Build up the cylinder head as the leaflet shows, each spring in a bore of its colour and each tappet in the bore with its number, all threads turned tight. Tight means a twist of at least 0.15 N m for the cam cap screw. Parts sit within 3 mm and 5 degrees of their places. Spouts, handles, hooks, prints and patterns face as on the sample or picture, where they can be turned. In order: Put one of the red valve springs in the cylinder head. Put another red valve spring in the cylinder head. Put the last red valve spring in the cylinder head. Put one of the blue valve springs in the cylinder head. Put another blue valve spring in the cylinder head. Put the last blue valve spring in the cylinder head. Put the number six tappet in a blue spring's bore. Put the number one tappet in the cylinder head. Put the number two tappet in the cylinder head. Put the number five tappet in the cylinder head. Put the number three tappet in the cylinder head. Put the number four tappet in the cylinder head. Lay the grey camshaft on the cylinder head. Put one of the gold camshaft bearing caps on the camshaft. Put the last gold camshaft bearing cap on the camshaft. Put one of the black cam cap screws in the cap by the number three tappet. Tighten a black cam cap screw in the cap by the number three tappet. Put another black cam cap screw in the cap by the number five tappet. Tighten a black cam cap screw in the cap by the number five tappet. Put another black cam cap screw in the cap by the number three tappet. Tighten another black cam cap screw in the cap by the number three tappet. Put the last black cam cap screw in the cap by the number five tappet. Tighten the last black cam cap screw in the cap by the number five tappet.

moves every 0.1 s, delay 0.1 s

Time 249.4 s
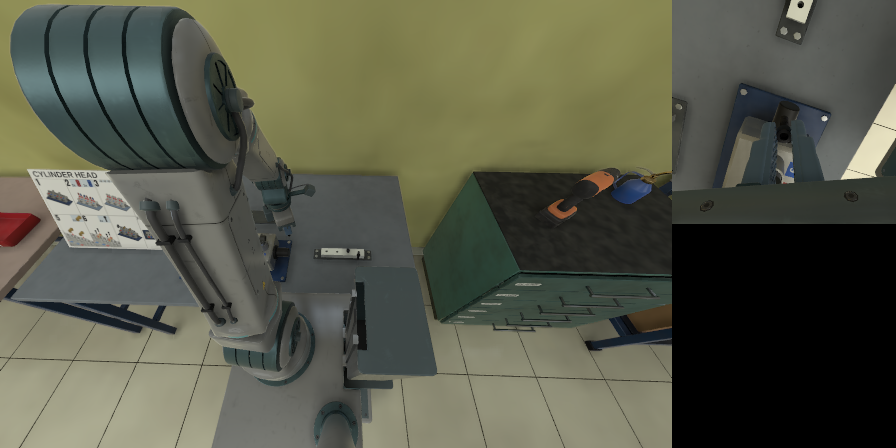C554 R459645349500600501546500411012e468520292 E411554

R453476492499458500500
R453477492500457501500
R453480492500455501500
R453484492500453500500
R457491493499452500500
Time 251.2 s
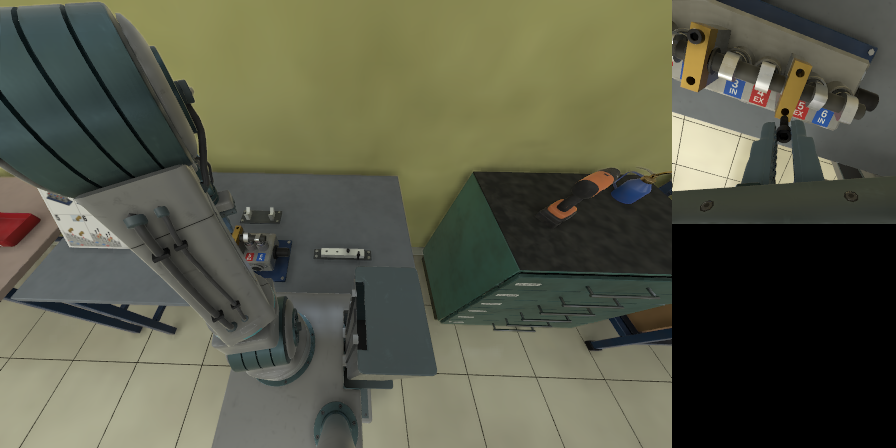C554 R420636341500600500592500540012e460519287 E411554

hold
R500506500
R500511500e502502510
R500512500e501501510
R501510500501499501500e501501508
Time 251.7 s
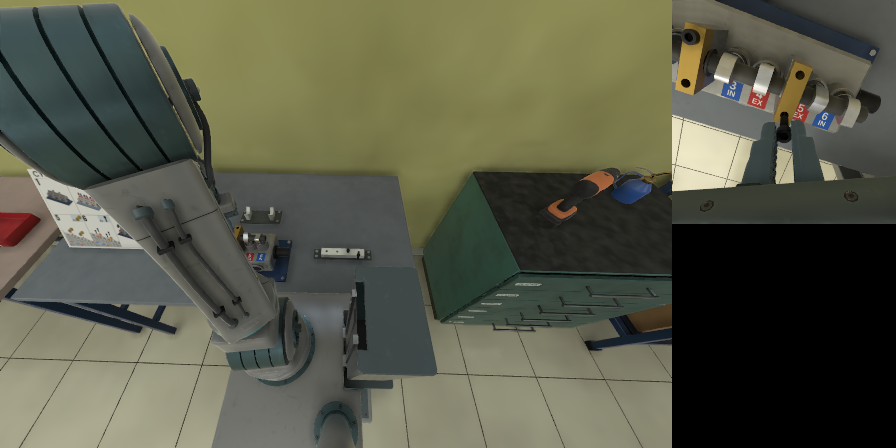C554 R420639341500600500592500540012e461520290 E411554

R500509499
R500510500500500500500
R500510500
R500510500
R500509500
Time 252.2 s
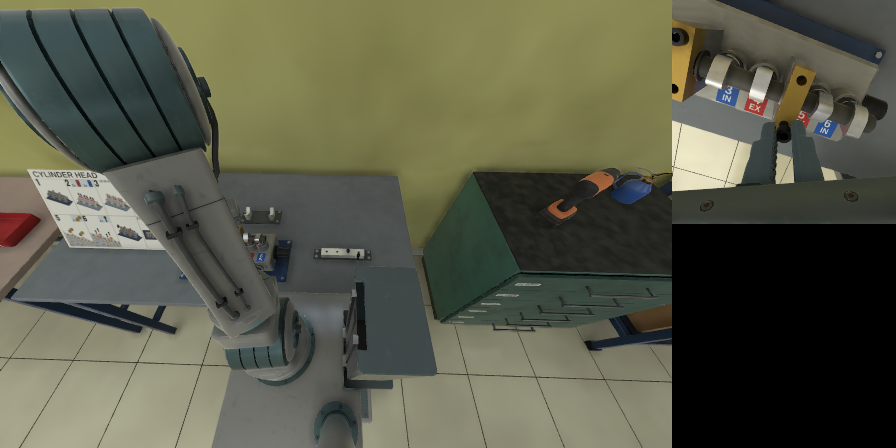C554 R421644341499600501591500541012e460521294 E411554

R500507500499500499500
hold
hold
R501502500500524500500
R501502500500548500500
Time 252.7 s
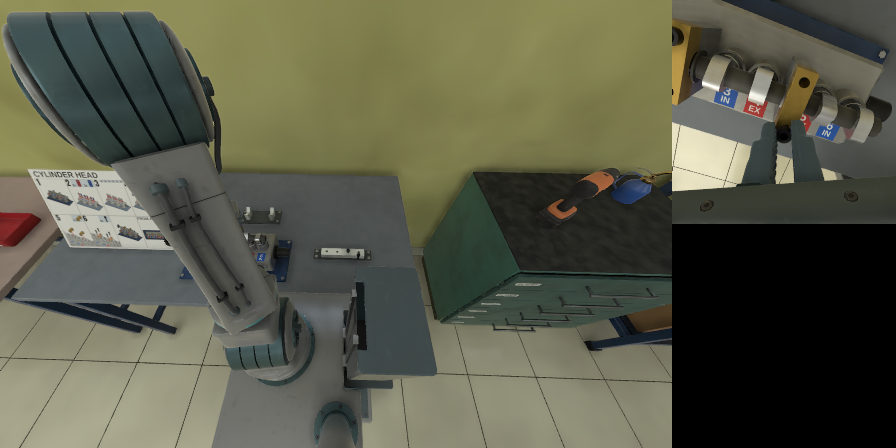C554 R420646341500600500596501529012e459522297 E411554

R500502500500558499500
R500502500500559499500
R500502500500559500500
R500502500500559500500
R500502500500559499500
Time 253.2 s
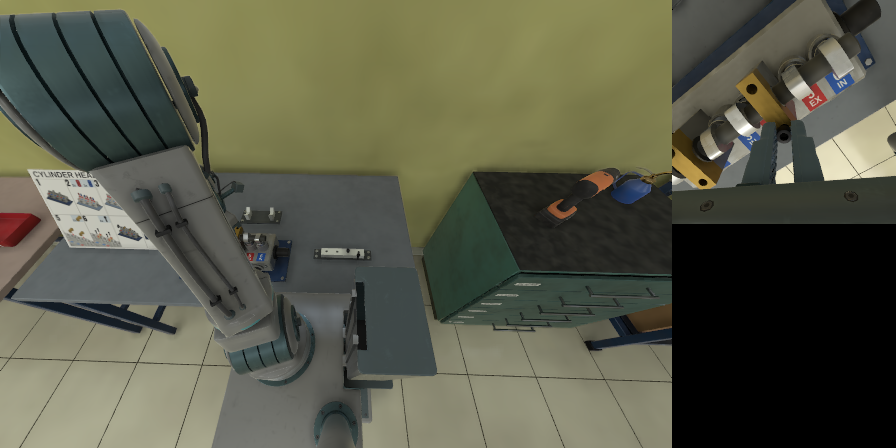C554 R420646341500600500578500438012e457522296 E411554

R500502500500559500500
R500502500500559500500
R500502501500559500500
R500502501500559500500
R500502501500559500500
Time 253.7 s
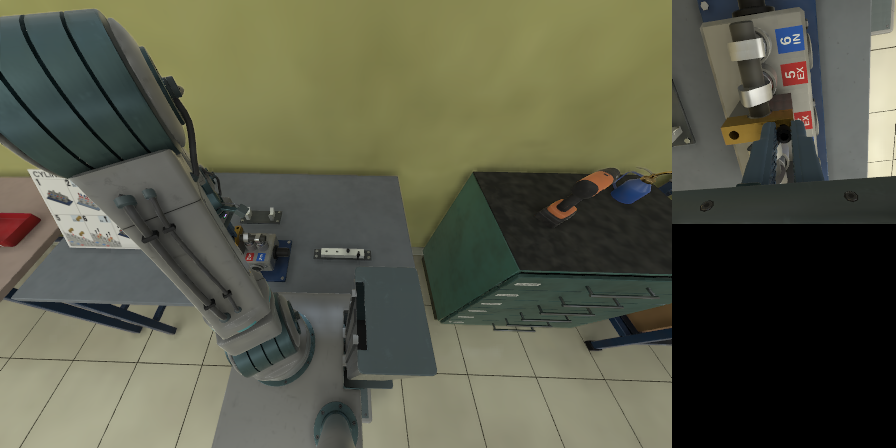C554 R420646341500600500482500402012e454521294 E411554

R500502501500559500500
R500502501500559500500
R500502501500559500500
R500502501500560500500
R500502501500560500500
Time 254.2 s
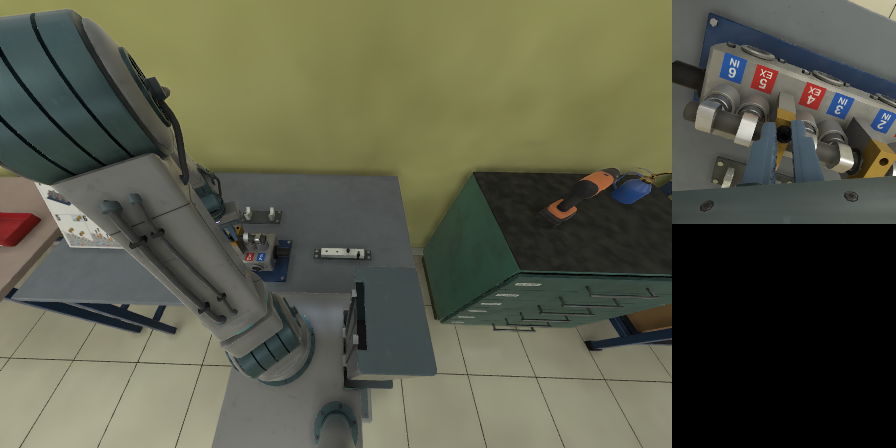C554 R420646341500600500405500470012e452521292 E411554

R500502501500559500500e497501501
R500502501500559500500
R500502501500559500500
R500502501500559500500
R500502501500559500500
